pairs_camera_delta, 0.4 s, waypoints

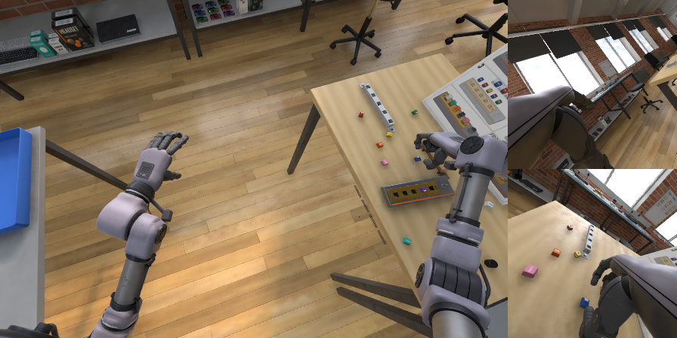R 548 -45 721, -1 37 93, -6 -93 37, 23, tips 15 20 108, 23 72 110, 5 44 74, -11 40 65, -27 38 59. L -212 -34 630, 22 -27 94, -20 93 32, 96, tips 15 12 123, 26 -105 124, 5 -106 125, -16 -106 122, -40 -102 103. Base. Camera 683, 0 -36 -93

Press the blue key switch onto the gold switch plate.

R: position x=+2 y=+6 z=+8 rotation rx=+0.0 ry=-0.1 rz=-0.5 grip=-7 thumb thumb_x=+0 thumb_y=+5 thumb_z=+0 index index_x=+0 index_y=-5 index_z=+0 middle middle_x=+0 middle_y=+0 middle_z=-1 ring ring_x=+0 ring_y=+0 ring_z=+0 little little_x=+0 little_y=+0 little_z=+0 | L: position x=+0 y=+0 z=+0 index index_x=+0 index_y=+0 index_z=+0 middle middle_x=+0 middle_y=+0 middle_z=+0
